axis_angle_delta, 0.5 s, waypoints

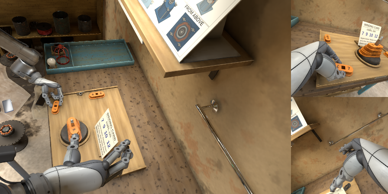R 515 -185 1249, 68 57 -45, 65 -76 2, 104, tips 9 -10 133, 25 112 135, 7 113 135, -11 113 131. L 546 285 837, -22 -73 -64, -96 29 0, 12, tips 15 -30 135, 17 -70 136, 7 -47 80, -11 -44 72. Camera 409 -359 1674, 51 39 -76, 75 -64 18

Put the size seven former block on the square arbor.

right position: 0.0 0.0 0.0
left position: 0.1 -0.3 1.3; rotation: 0.00 0.17 0.99 0.5; gripper: 0.0; thumb: 0.2 -2.4 -0.8; index: 0.3 2.2 -0.9; middle: 0.0 0.0 -0.6; ring: 0.0 0.0 -0.5
